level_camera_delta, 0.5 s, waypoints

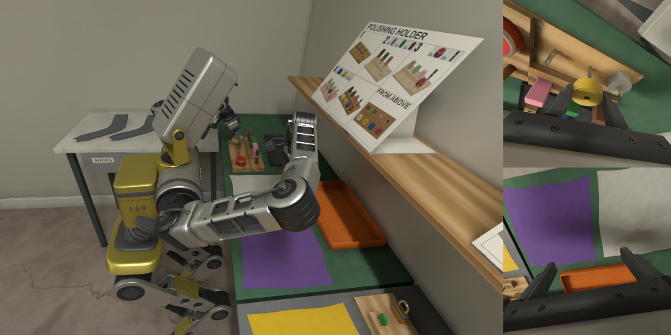R 164 475 638, 0 100 0, -22 0 98, 110. L -26 577 1139, 38 91 17, -40 0 92, 49. Base. Camera 661, 4 55 83, 100 -8 0

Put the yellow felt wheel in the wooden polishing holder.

R500500500 L499508499499500499490 B500500500
